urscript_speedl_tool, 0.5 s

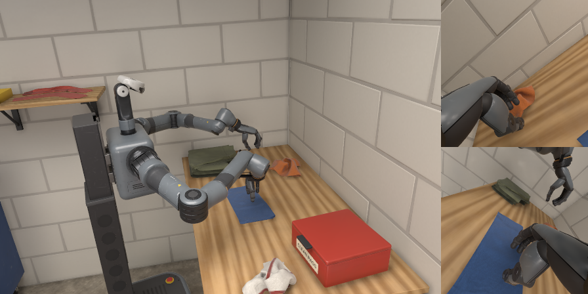R 88 761 1321, -2 100 3, -6 -3 100, 46, tips 17 16 124, 26 78 125, 6 78 124, -15 78 121. L 126 660 1633, 17 98 3, -96 17 -20, 26, tips 17 -25 123, 25 -68 124, 6 -68 124, -14 -68 121. Base. Camera 844, -2 37 93, 100 6 0

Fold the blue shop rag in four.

speedl(in_tool([0.029, 0.117, 0.000, 0.06, -0.03, -0.24]), a=5) # right
rq_move(133) # right
set_thumb([0.000, 0.000, 0.000]) # right
set_index([0.000, 0.000, 0.000]) # right
set_middle([0.000, 0.000, 0.000]) # right
set_ring([0.000, 0.000, 0.000]) # right
speedl(in_tool([0.000, 0.000, 0.000, 0.00, 0.00, 0.00]), a=5) # left
rq_move(185) # left
set_thumb([0.000, 0.000, 0.000]) # left
set_index([0.000, 0.000, 0.000]) # left
set_middle([0.000, 0.000, 0.000]) # left
set_ring([0.000, 0.000, 0.000]) # left
set_base([0.000, 0.000, 0.000])
